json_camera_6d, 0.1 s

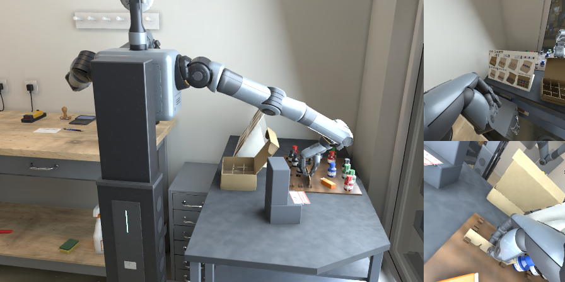R 414 137 1661, -1 94 33, -99 -5 12, 3, tips 17 37 124, 24 57 125, 6 57 125, -13 40 67. L -189 -283 1811, 14 99 4, -74 13 -66, 0, tips 24 -44 80, 23 -47 124, 6 -44 75, -13 -40 67. Base. Camera 723, 0 -94 -33
{"right": {"position": [0.414, 0.137, 1.661], "rotation": [-0.130, 0.328, -0.936, -0.992, -0.050, 0.120], "gripper": 0.003, "thumb": [0.017, 0.037, 0.124], "index": [0.024, 0.057, 0.125], "middle": [0.006, 0.057, 0.125], "ring": [-0.013, 0.040, 0.067]}, "left": {"position": [-0.189, -0.283, 1.811], "rotation": [0.659, -0.063, -0.749, -0.739, 0.129, -0.661], "gripper": 0.000, "thumb": [0.024, -0.044, 0.080], "index": [0.023, -0.047, 0.124], "middle": [0.006, -0.044, 0.075], "ring": [-0.013, -0.040, 0.067]}, "base": [0.000, 0.000, 0.000]}

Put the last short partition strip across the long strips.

{"right": {"position": [0.414, 0.136, 1.659], "rotation": [-0.130, 0.328, -0.936, -0.992, -0.048, 0.121], "gripper": 0.000, "thumb": [0.017, 0.042, 0.123], "index": [0.023, 0.051, 0.124], "middle": [0.006, 0.051, 0.124], "ring": [-0.013, 0.040, 0.066]}, "left": {"position": [-0.189, -0.283, 1.810], "rotation": [0.659, -0.063, -0.749, -0.739, 0.129, -0.661], "gripper": 0.000, "thumb": [0.023, -0.044, 0.081], "index": [0.023, -0.048, 0.124], "middle": [0.006, -0.044, 0.075], "ring": [-0.013, -0.040, 0.067]}, "base": [0.000, 0.000, 0.000]}
